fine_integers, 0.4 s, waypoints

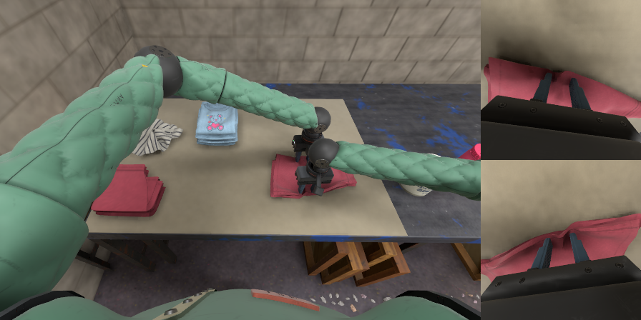R 531 -249 840, 0 0 -100, -6 100 0, 36. L 676 -261 840, 1 -1 -100, 6 -100 1, 35. Base. Head 0 52. Camera 138 -6 1521, 62 0 -79, 0 -100 0
53060,-24896,84045,963,-31381,-9,3553,67632,-26081,84049,31337,988,81,3517,0,0,0,-8,8994

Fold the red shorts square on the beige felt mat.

52967,-24880,83801,963,-31371,-24,2682,67544,-26075,83783,31434,990,65,2793,6,-4,-1,-12,8992
